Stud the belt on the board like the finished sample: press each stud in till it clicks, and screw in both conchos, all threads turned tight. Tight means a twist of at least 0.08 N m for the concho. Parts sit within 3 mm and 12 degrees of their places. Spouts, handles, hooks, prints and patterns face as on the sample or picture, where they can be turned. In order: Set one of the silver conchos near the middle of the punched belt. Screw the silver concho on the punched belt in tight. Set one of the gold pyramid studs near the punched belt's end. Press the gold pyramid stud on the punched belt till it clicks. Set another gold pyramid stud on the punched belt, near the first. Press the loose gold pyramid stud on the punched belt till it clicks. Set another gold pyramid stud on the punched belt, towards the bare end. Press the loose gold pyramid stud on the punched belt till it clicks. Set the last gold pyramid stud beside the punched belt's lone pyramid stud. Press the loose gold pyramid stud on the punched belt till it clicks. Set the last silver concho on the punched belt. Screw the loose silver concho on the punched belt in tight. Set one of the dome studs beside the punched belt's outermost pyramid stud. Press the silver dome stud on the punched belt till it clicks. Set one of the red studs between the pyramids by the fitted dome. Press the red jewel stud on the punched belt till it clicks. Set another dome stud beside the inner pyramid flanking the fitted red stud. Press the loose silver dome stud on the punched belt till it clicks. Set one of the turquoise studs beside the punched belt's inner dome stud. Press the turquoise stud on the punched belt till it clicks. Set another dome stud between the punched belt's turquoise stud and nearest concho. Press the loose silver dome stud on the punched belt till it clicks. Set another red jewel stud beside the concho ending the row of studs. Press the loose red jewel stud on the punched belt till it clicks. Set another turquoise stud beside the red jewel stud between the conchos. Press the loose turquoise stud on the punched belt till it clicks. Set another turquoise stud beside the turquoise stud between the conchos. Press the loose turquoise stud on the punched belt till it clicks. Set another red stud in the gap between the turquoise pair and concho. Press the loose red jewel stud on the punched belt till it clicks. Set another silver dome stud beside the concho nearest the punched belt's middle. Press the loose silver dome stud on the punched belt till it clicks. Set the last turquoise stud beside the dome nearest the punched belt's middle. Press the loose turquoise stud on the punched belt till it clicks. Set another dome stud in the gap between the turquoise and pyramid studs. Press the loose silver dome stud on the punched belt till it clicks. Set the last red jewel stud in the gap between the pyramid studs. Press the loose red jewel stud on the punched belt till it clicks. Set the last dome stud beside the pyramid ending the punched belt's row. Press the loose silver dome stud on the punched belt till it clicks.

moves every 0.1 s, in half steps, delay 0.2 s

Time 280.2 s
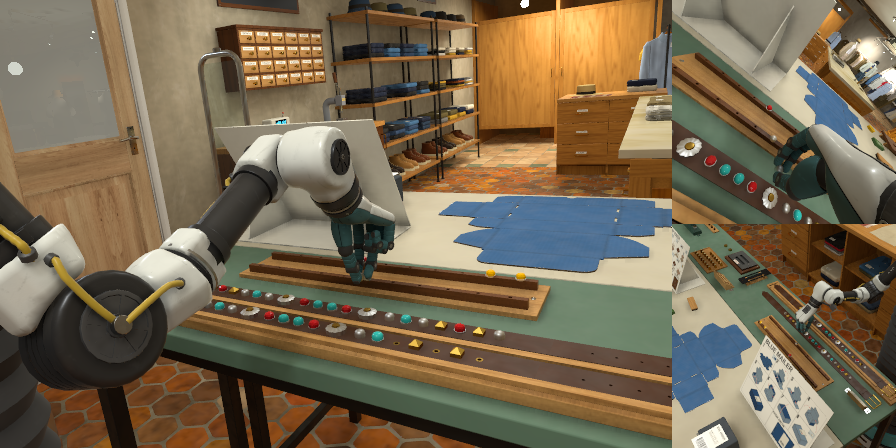C515 R502565427501600502550498587005t515537624i524557625m506556625r490542559l478541554e442540346

R529498393
R527502403498498501500
R524508415499498503500
R516508437
R512506455498498501500
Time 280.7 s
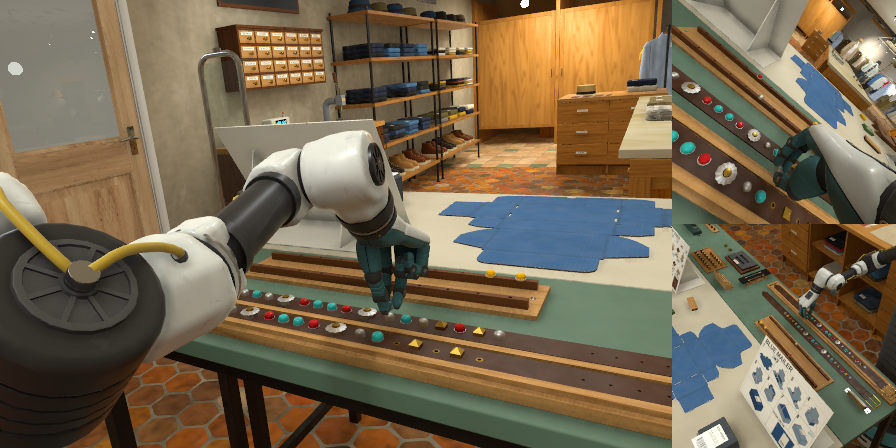C515 R510565400501600501549499587004t515537624i524557625m507556626r490542558l478541553e457521309

R505504478
R503500492
hold
hold
hold
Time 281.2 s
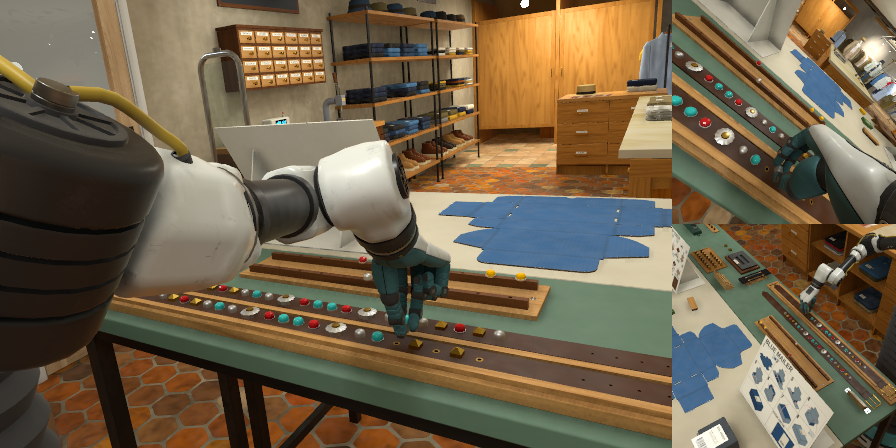C515 R513567390500600500547500588004t515537624i524557625m507556626r490542558l478541553e464503299

R487506506
R479514512t500507498m499495497r500501499l501501499
R481516511
R492512506
R498510501m500497499
